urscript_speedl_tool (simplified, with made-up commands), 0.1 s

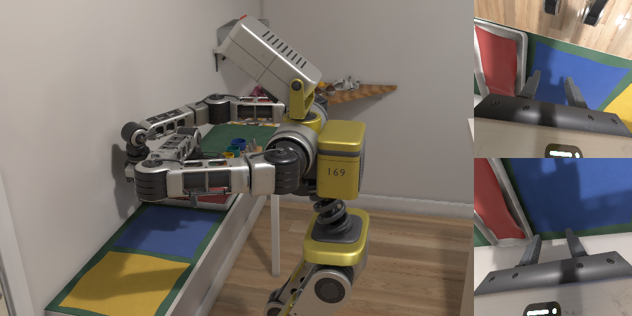R -315 760 1502, 2 98 19, -28 18 -94, 48. L -150 760 1453, 5 98 17, -28 18 -94, 48. Base. Camera 856, -2 40 92, 100 4 0

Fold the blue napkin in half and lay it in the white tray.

right: speedl(in_tool([0.006, 0.118, 0.078, -0.49, -0.01, -0.02]), a=5)
right: rq_move(139)
left: speedl(in_tool([0.000, 0.126, 0.077, -0.45, 0.03, -0.01]), a=5)
left: rq_move(140)
set_base([0.000, 0.000, 0.00])
